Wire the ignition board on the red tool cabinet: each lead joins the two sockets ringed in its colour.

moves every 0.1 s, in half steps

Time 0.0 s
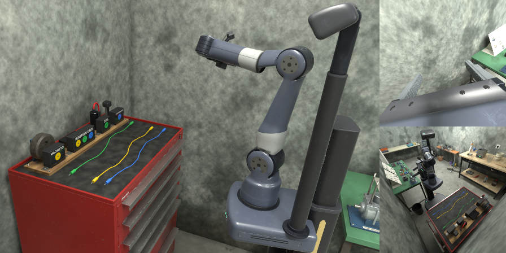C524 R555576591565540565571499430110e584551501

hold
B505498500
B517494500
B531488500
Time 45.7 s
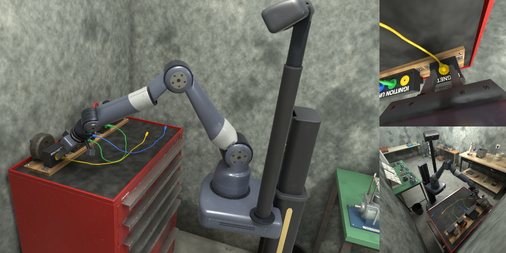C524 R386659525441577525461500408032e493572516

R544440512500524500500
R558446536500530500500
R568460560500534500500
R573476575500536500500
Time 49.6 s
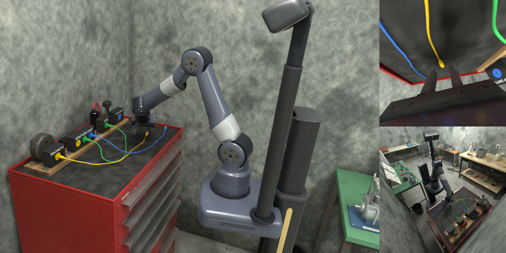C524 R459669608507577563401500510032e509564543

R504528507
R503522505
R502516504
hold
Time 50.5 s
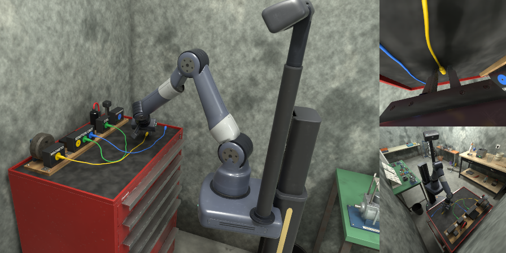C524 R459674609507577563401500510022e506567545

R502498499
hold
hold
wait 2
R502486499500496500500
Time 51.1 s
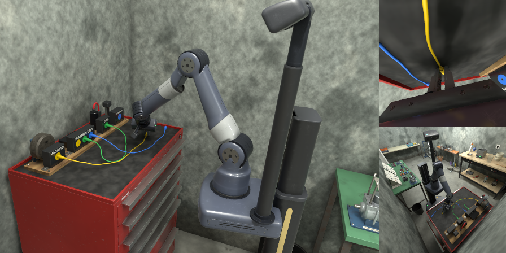C524 R459674609507577563401500510011e506567545

R502470499500492500500
R500448496500484500500
R495432489500476500500
R485430474500470500500
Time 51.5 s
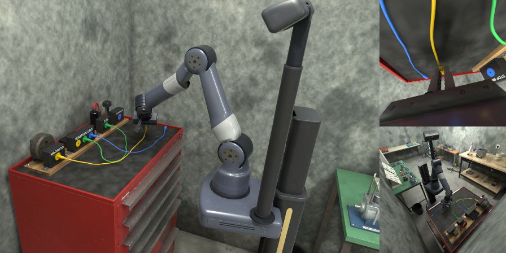C524 R458663608499577563400500499011e514562541

R474442457500466500500
R462458441500462500500
R457472432500462500500
R452486426498464501500
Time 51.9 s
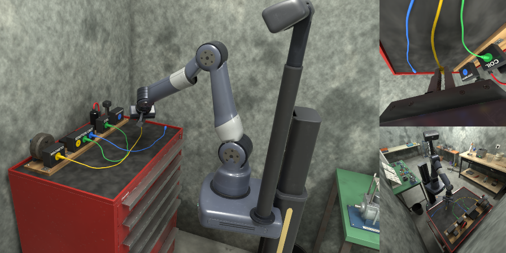C524 R451654596482577561404500472011e522557534

R449494418498462501500
R448496417500462500500
R447496415500462500500
R448498417498462501500
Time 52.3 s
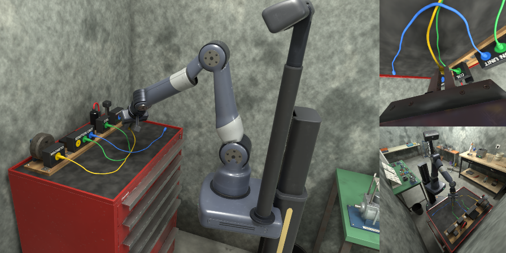C524 R439653578466577554416501446011e523556529

R448498417498462501500
R449498418500462500500
R448500417500462500500
R448504421498462501500
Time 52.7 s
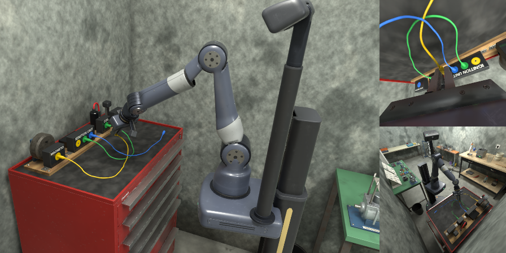C524 R428652562454578543432501427011e521556525

R448508427498462501500
R448520439500464500500
R451534455500468500500
R454542480498474501500
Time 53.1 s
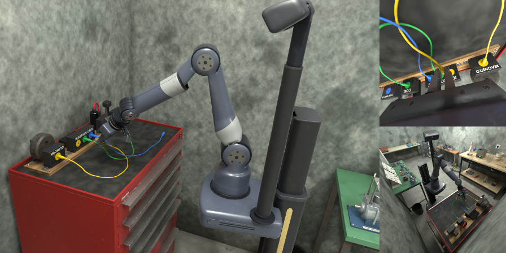C524 R415657546443578527457501410011e514559524

R461542506498484501500
R470528515500492500500
R477510512
R487498506
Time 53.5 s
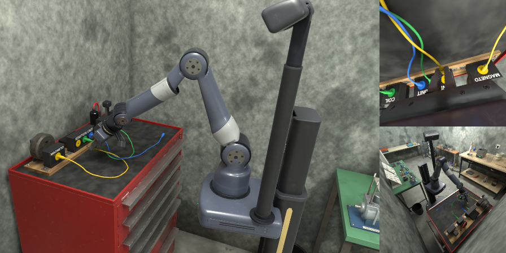C524 R407663548441578522465500406011e506563526

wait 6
R503498501
hold
hold
R493498508
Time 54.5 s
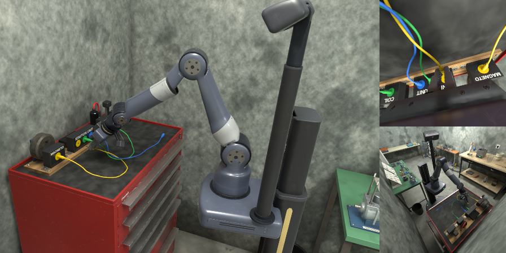C524 R407663548441578522464500407011e506563526

R485498514
R478500520
R474498520
R476498514
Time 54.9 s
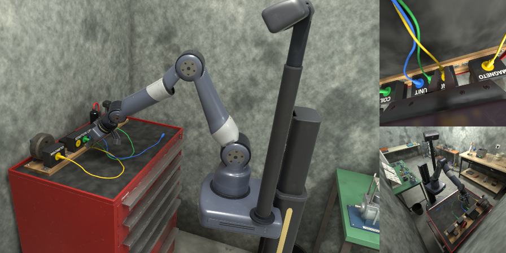C524 R402663552442578522464500407011e502566528

R478498511501500502500
R482498509
R484498508
R482498509
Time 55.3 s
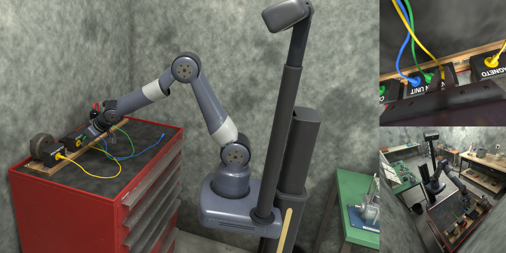C524 R398663554441578523465500406011e500568529

R480500510
R477498512
R478498511
R480498510
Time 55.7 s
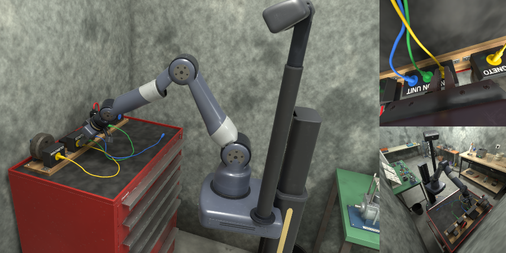C524 R395663555442579522465500406011e497570530

hold
R491498504
R497498504
R503498501
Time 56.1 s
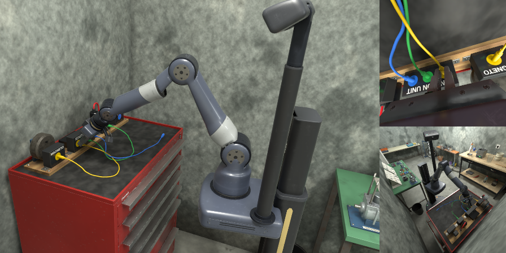C524 R395663555442578522465500406011e497570530

R504498500
hold
hold
R505498502500500500521
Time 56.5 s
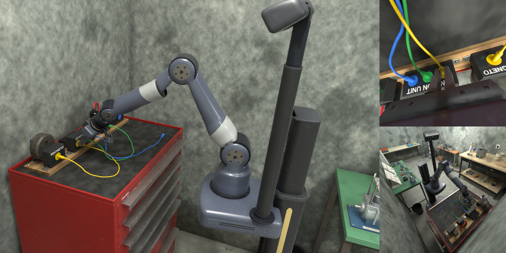C524 R395663555441578522465500406011e498569530

hold
hold
hold
hold
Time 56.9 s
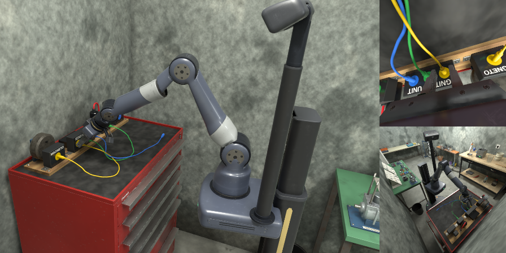C524 R395663555441578522465500406032e498569530

hold
R504492498500502500500
R508482498500506500500
R519464497498512501500
R532446497498522501500
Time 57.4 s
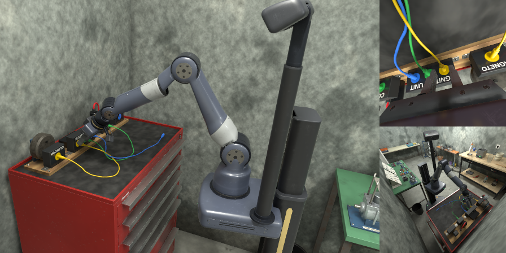C524 R397660554442578525460500408032e500567529

R548440507500530500500
R565450524502534499500
R575466539500536500500
R581480547500538500500
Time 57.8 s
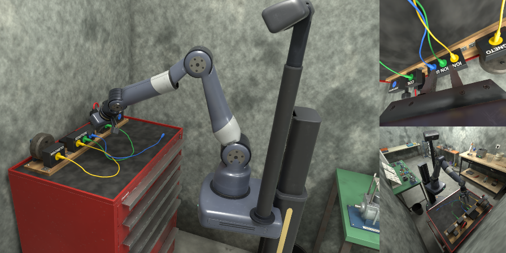C524 R408650557449578537442500418032e511561526

R586490556500538500500
R588496561500538500500
R589500563500538500500
R591502562500538500500
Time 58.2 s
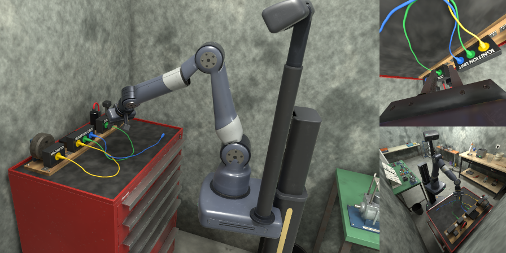C524 R429648571463577551419499441032e520557527

R589504563502538499500
R590504565502538499500
R590504565500538500500
R588504561500538500500
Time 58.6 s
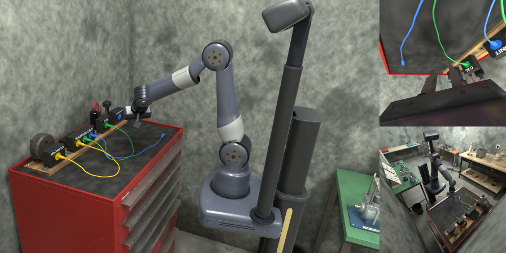C524 R446649583476577559407500463032e527555529

R588506561500538500500
R583510559502538499500
R580516559501540497500
R575524552499538498500
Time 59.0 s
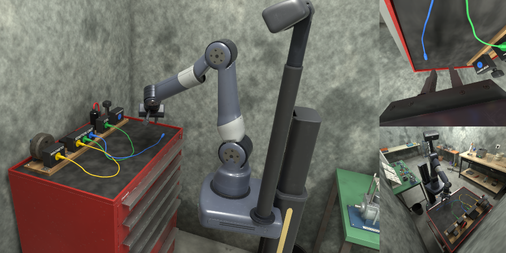C524 R467651598497577564400500495032e529554532

R564532544500536500500
R551542535500532500500
R531542523500526500500
R513534509502516499500
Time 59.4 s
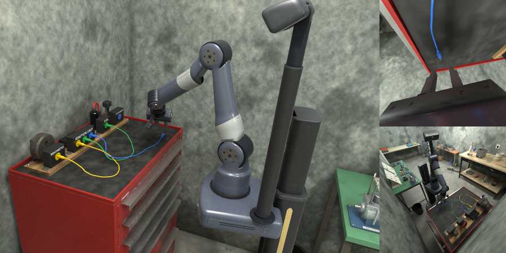C524 R478660605512577562402500519032e524557537

R505522502502508499500
R502510499
hold
hold
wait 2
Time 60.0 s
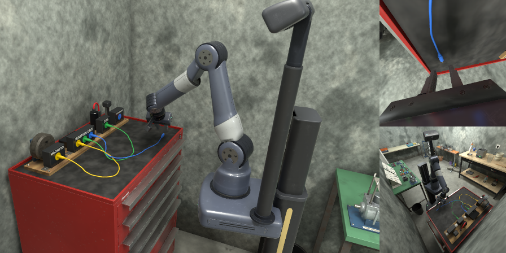C524 R478663605514577562403500522032e521558539

R500500500
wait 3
R500506500
R502516504500502500500
R503526505
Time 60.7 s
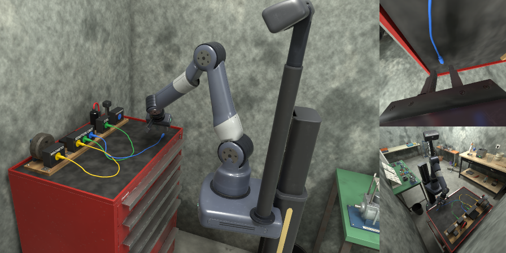C524 R478665606515577562403500523032e520559539

R502534508
R502534508500502500500
R504528507
R503522505
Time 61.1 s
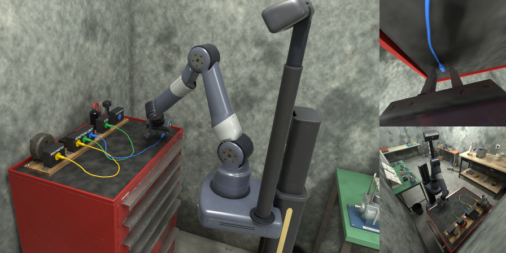C524 R479672607516577562403500524032e515561543

R502516504
R503508501
hold
hold
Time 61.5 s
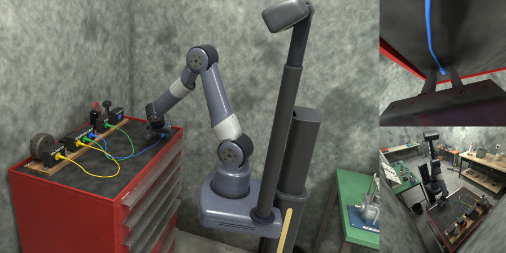C524 R479674608516577562403500524032e514562544

R500498500498500501468
hold
hold
hold
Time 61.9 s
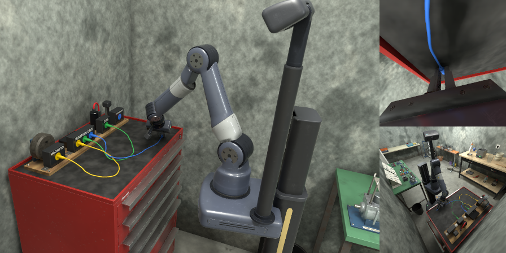C524 R479673608515577562403500524011e514562544

hold
hold
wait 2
R503488501500496500500
R503474501500492500500
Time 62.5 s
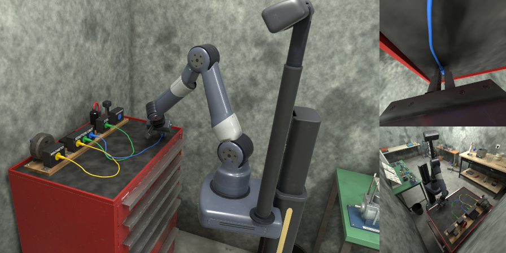C524 R479672608514577562402500522011e515562543

R500452500498484501500
R496432502496476502500
R491432504496470500500
R482442509496464500500
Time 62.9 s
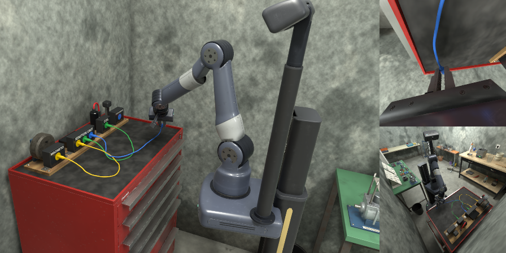C524 R478660608504579561400500506011e526556538

R475458512498464501500
R471470514500464500500
R468484516500462500500
R466492517500462500500
